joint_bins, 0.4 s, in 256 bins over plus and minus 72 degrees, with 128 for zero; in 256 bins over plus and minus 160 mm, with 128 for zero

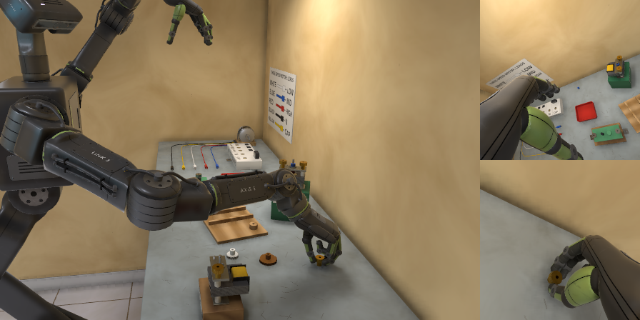R joints 67 43 -71 65 43 -58 53, 658 -373 21, 3 -1 -100, 91 -40 3, 14, tips 15 30 125, 24 61 125, 6 57 125, -10 40 62, -22 40 56. L joints 143 19 -89 81 102 -103 69, 423 56 515, 0 0 -100, -99 -14 0, 96, tips 15 12 123, 21 -106 124, 4 -106 125, -13 -107 122, -28 -104 102. Torso joints 428. Base. Camera 234 -1060 530, 28 91 -32, 96 -29 2

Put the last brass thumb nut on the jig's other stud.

131 140 132 144 140 125 111 0 128 128 127 128 127 128 128 128 128 128 129 126 128 129 126 128 128 128 128 128 128 128 255 128 128 128 128 128 128 128 128 128 128 128 128 128 128 128 128 128 128 128
